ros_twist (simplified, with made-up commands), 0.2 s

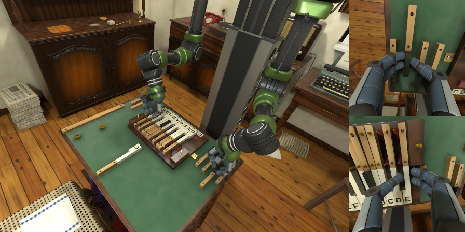R 442 -116 840, 8 -9 -99, 0 -100 9, 16, tips 0 -17 145, 12 17 146, -12 16 146. L 431 258 811, 6 0 -100, -1 -100 0, 9, tips 0 15 145, 12 -12 147, -12 -12 147. Base. Camera 869 364 1397, -58 -47 -66, -70 71 11

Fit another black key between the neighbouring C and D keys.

right_twist: {linear: {x: -0.052, y: -0.086, z: 0.049}, angular: {x: 0.07, y: -0.03, z: 0.00}}
right_gripper: {position: 0.019}
right_thumb: {thumb_x: 0.000, thumb_y: -0.008, thumb_z: 0.000}
right_index: {index_x: 0.000, index_y: 0.005, index_z: 0.000}
right_middle: {middle_x: 0.000, middle_y: 0.005, middle_z: 0.000}
left_twist: {linear: {x: 0.000, y: -0.004, z: 0.022}, angular: {x: 0.00, y: 0.00, z: 0.00}}
left_gripper: {position: 0.000}
left_thumb: {thumb_x: 0.000, thumb_y: -0.086, thumb_z: -0.058}
left_index: {index_x: 0.000, index_y: 0.067, index_z: -0.037}
left_middle: {middle_x: 0.000, middle_y: 0.069, middle_z: -0.040}
cmd_vel: {linear: {x: 0.000, y: 0.000}, angular: {z: 0.00}}
